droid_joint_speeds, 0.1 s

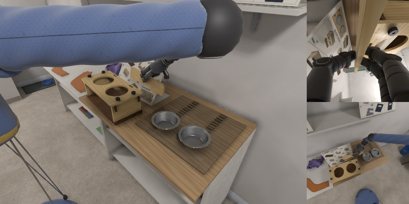R joints 96 54 -111 96 -39 31 -21, 812 -214 221, 2 69 -72, -96 22 18, 4, tips 0 -14 176, 15 13 178, -15 12 177. Torso joints 784. Base. Camera 55 -794 685, 68 48 -56, 57 -82 0

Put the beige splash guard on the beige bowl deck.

[-0.05, -0.26, 0.18, 0.07, 0.01, -0.09, 0.33, 1.00, 0.000, 0.000, 0.000, 0.000, 0.000, 0.000, 0.000, 0.000, 0.000, -0.001, 0.000, 0.000, 0.00]
